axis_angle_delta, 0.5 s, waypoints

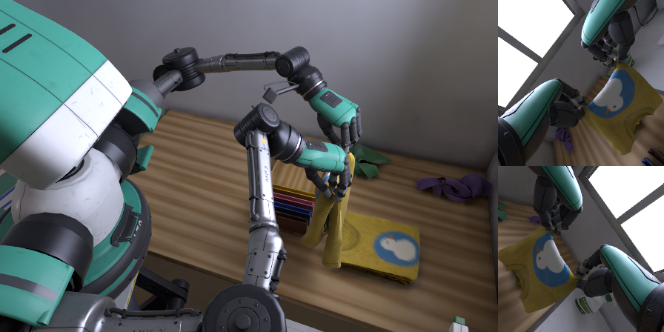R 467 127 1144, 24 -7 -97, 95 22 22, 0, tips 10 38 124, 22 50 126, 8 55 129, -13 47 122, -28 49 110. L 503 250 1144, 24 -8 -97, -70 67 -23, 0, tips 15 -50 120, 24 -59 127, 4 -41 122, -13 -47 121, -27 -49 109. Base. Camera 351 -433 1680, -6 76 -65, 100 5 -3

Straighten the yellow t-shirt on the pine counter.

right position: 0.0 0.0 0.0; rotation: -0.86 -0.43 0.26 0.1; thumb: 1.0 3.5 -1.7; index: -0.3 -2.0 -1.0; middle: -0.3 -1.7 -0.9; ring: 0.0 0.0 0.0; little: 0.0 0.0 0.0
left position: 0.0 0.0 -0.1; thumb: 0.5 -2.2 -1.4; index: -0.5 2.4 -1.1; middle: 0.1 0.1 -0.2; ring: 0.0 0.0 0.0; little: 0.0 0.0 0.0
base: 0.0 0.0 0.0
